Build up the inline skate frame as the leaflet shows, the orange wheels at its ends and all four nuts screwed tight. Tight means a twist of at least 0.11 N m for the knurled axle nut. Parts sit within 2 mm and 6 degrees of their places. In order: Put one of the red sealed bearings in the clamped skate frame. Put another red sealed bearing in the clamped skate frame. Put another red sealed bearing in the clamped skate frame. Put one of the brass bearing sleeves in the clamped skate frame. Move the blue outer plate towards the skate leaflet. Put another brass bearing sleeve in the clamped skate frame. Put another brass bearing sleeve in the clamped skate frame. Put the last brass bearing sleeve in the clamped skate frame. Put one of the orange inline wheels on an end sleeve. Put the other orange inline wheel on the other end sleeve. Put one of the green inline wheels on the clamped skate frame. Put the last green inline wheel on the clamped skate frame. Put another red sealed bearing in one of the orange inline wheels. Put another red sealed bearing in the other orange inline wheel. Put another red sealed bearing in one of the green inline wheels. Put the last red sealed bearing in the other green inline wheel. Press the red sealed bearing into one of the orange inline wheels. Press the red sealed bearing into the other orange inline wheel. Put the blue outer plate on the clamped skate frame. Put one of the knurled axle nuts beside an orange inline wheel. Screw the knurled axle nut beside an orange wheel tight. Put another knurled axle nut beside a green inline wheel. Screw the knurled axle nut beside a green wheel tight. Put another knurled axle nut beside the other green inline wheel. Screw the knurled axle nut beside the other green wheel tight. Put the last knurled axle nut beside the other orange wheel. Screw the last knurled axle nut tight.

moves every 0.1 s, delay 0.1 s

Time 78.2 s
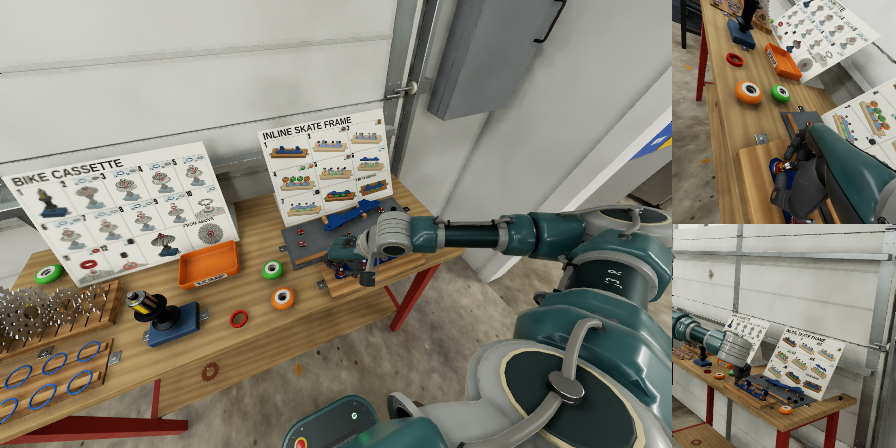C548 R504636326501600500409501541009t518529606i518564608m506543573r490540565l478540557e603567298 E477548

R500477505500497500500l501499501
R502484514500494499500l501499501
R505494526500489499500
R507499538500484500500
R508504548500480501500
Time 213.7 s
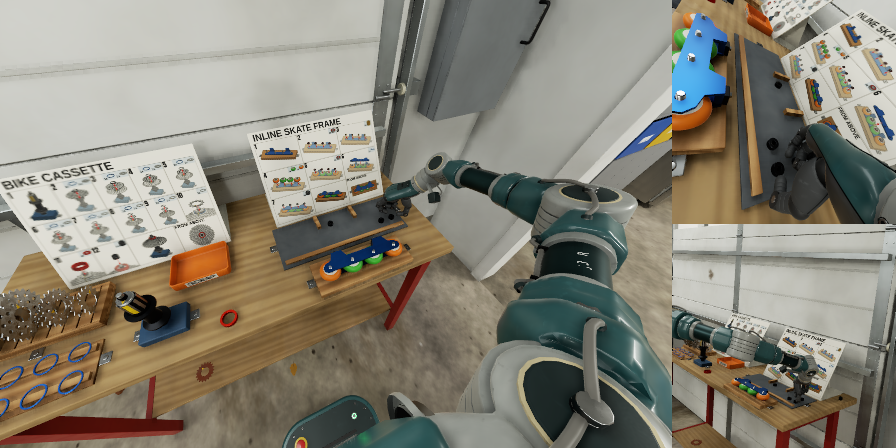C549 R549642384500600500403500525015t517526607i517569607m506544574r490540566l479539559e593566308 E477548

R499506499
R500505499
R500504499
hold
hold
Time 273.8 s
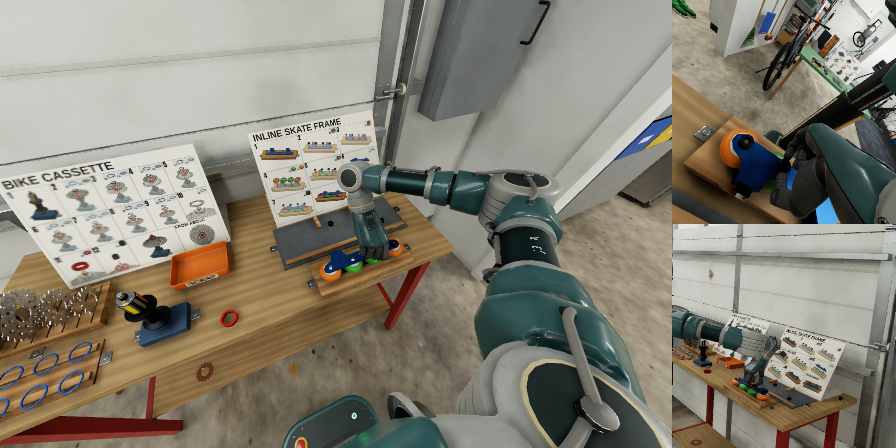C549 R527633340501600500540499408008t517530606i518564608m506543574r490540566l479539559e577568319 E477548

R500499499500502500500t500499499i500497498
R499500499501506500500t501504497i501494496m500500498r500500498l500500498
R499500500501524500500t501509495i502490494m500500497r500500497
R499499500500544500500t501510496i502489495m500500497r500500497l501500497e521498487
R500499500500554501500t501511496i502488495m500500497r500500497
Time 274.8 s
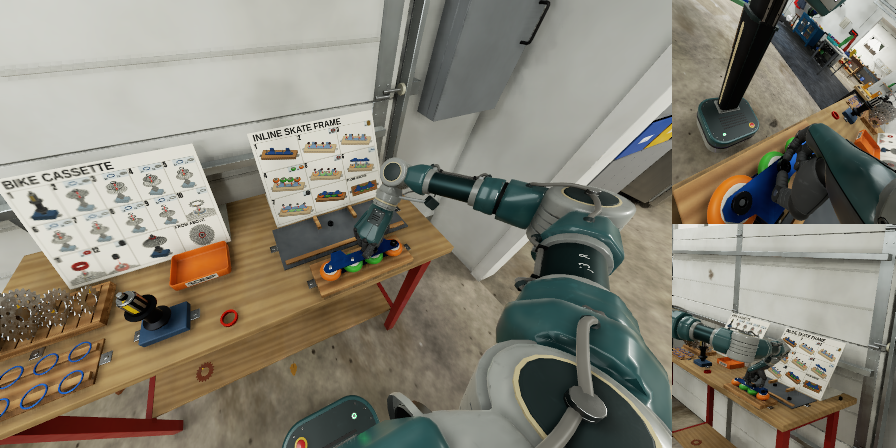C548 R527633341501600501432501427006t517532606i518562608m506544567r490540560l479540554e595566306 E477548

R501500499501556501500
R501500498501553501500m500501498r500501498l500501498
R501500498500547500500
R500500497500540500500
R500500497500535500500m500501499r500501499l500501500
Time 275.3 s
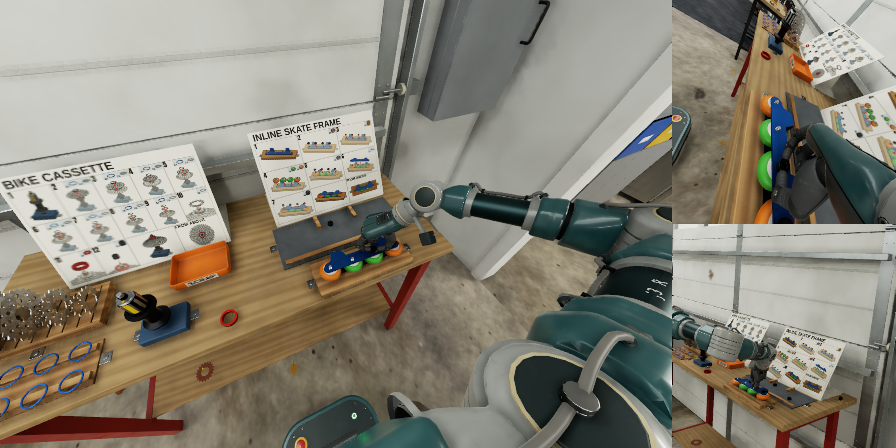C548 R527633341501600501401501514006t517532606i521562608m506544564r490541557l478541551e609561290 E477548

R499500497501533500500
R499500497501533500500
R499500497500533500500
R499500497500534500500
R498500497500537500500
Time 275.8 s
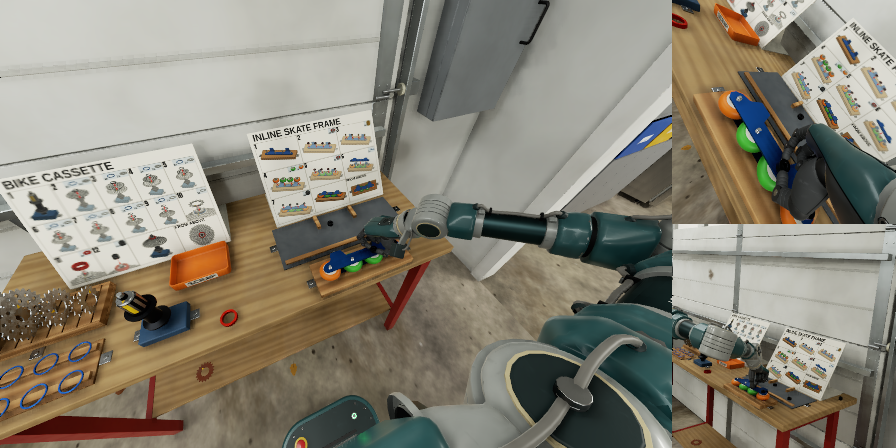C548 R528633341502600500427501568006t517532606i521562608m506545563r490542556l478542551e611560285 E477548

R498500497501539500500
R498500497501543500500
R498500498501550500500e478513533
R498500498500555500500t504511495i500487493r499501500
R497500498500556500500
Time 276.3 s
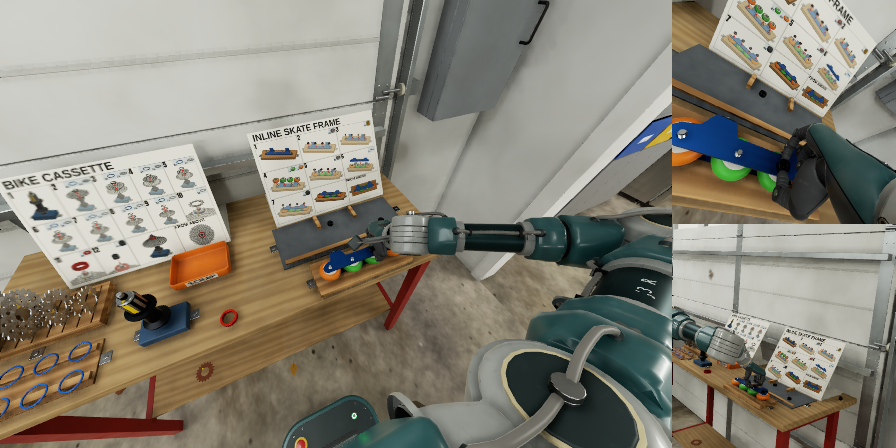C548 R528633341501600500493500600006t517532606i521562608m506545563r490542556l478542551e606564294 E477548

R497500498500557500500
R497500499500557499500
R497499499500546499500e465515526
R498499499500525499500
hold
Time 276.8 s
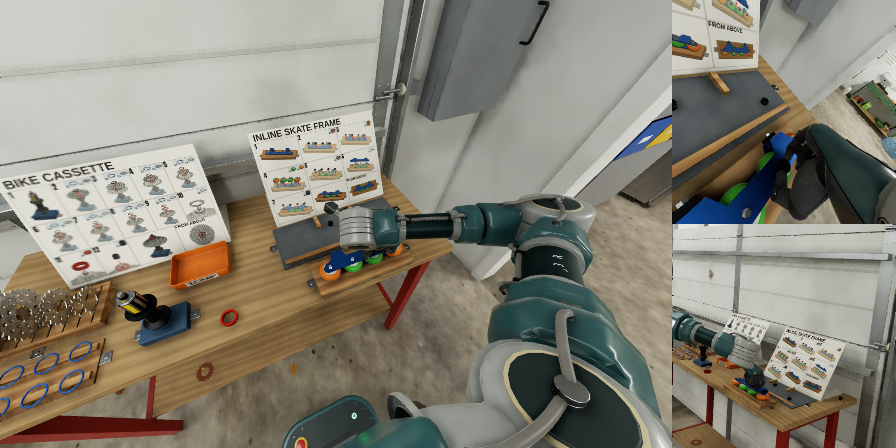C548 R528633340501600500578499563007t518532606i518561608m506545563r489543556l478542551e587574312 E477548

hold
R498499500500499499500t502509496i502490495
R498499500500494499500t500504498i500496498
R498500501500476500500t500499500i500501500
R499500501500456500500t500498500i500501500
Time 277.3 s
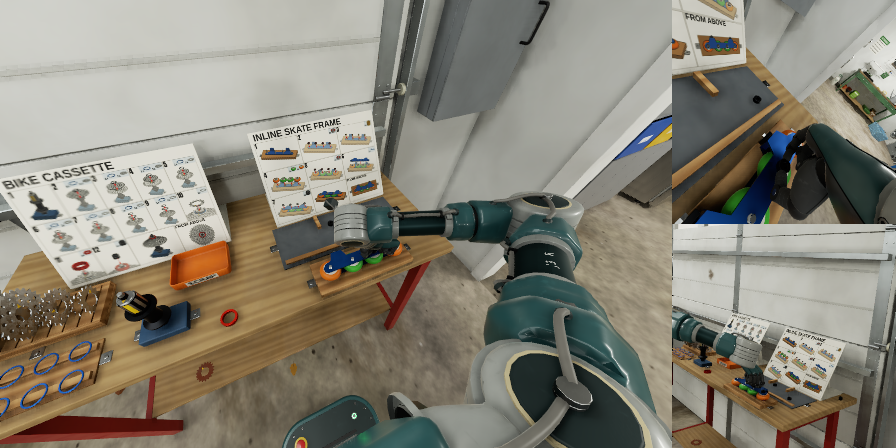C548 R528633340502600500578499563007t518532606i518562608m506545563r489543556l478542551e588573311 E477548

R500499500500445500500i500502500
R500499499500443500500t500497501i500502500
R500499499500443500500t499495502i499504500
R500499499501444500500t499495501i500503500
R499499499501450501500t499499499m500499504r500498502l500499501
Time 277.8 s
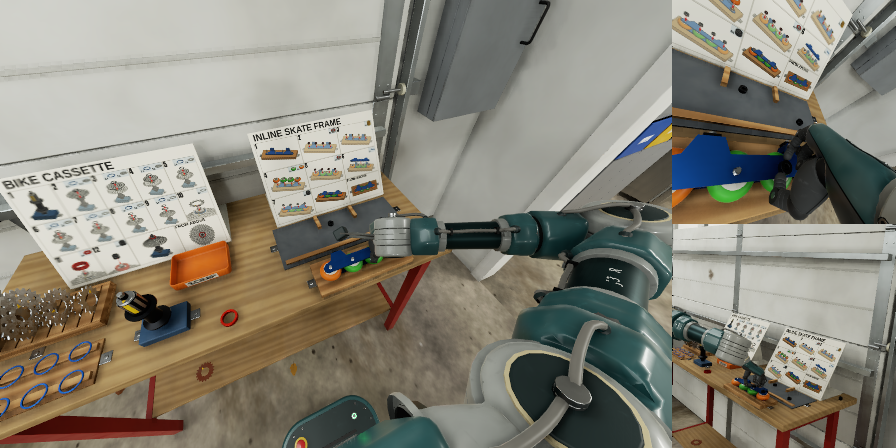C548 R527634341502600499503500600013t519527607i518565608m506545563r489543556l478542551e604565296 E477548

R499499499500456501500i500501499m500499506r500499504l501497503
R499499500500460501500m500500506r501497505l500499503
R499499500500463501500m500500506r500499506l501499505
R499499500500465501500m500499505l501499504
R499499500500467500500m500499504r500501503l500500503
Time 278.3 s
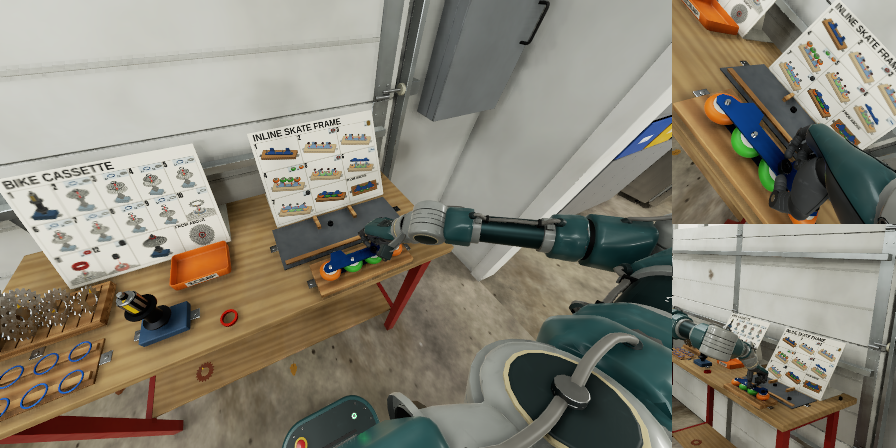C548 R527634341502600500426501567014t518526606i518567607m506544571r490540563l478540556e611560285 E477548

R499499500500466500500r500500502l500500502
R498499499500465500500r500500502
R498499499500465501500
R498499498500460501500e489505519
R498500498500453500500l501499501
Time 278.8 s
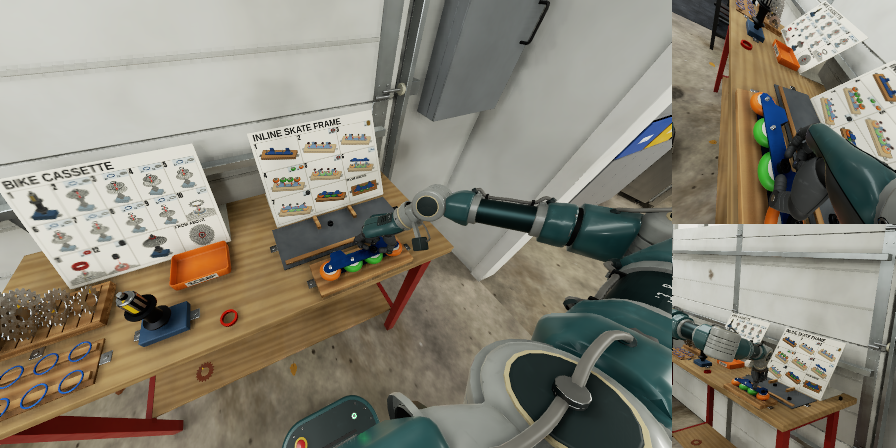C548 R527633341501600501401501512014t518526606i518567607m506544574r490540566l478540559e608562291 E477548

R497499499500447500500
R498500498500444500500e470511536
R499499497500443499500
R499499497500443499500
R499500497499443499500e463507532
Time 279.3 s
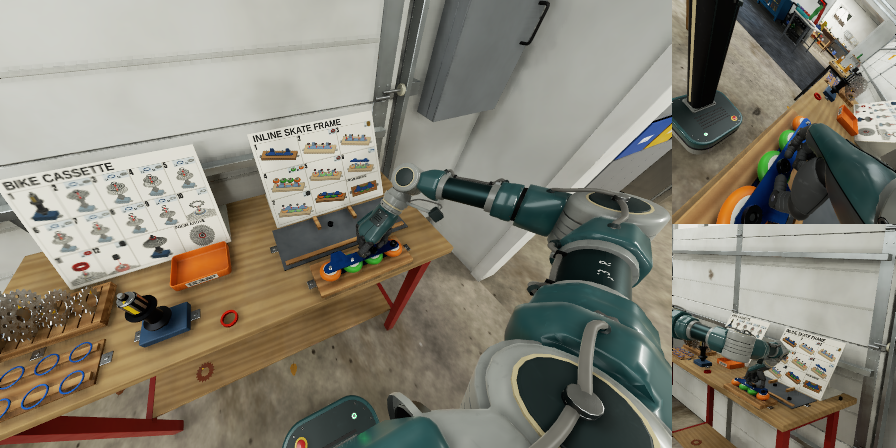C549 R526634341500600501427501432014t518526606i518567607m506544574r490540566l479539560e597566304 E477548

R499500498500443498500
R500500498501443498500e467501524
R500500497500443498500
R500499498500454498500
R500499499500475498500
